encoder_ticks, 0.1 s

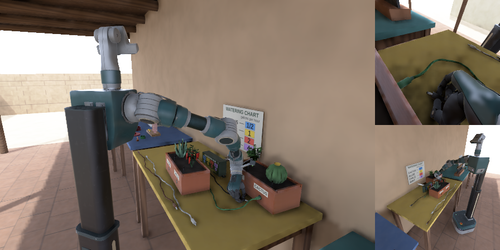R joints 60 53 -107 54 -87 84 31, 370 -509 -4, -5 -40 -91, -94 34 -9, 1, tips 17 35 105, 20 58 107, 6 44 64, -10 41 57, -21 41 51. Torso joints 862. Base. Camera -608 -580 626, 91 35 -23, 36 -93 -1
2730,2653,835,2657,1057,3006,2403,1,17,35,105,20,58,107,6,44,64,-10,41,57,-21,41,51,862,0,0,2048

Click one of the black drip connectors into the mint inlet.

2745,2671,835,2690,1051,3016,2417,0,20,48,99,21,45,99,6,45,63,-10,42,56,-21,42,51,862,0,0,2048
